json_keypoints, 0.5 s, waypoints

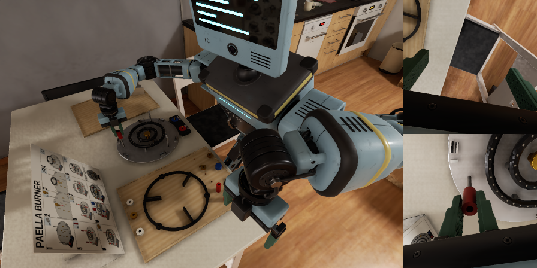R 528 -386 117, 0 0 -100, -98 19 0, 19. L 465 336 354, 0 0 -100, 0 100 0, 110. Base. Camera 666 440 815, -44 -57 -70, -79 62 -1
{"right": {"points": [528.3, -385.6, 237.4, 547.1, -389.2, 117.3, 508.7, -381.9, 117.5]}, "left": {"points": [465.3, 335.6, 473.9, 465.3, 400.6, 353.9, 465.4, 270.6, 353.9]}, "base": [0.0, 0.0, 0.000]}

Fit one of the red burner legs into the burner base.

{"right": {"points": [528.3, -385.4, 228.2, 537.6, -387.2, 108.1, 518.0, -383.5, 108.2]}}
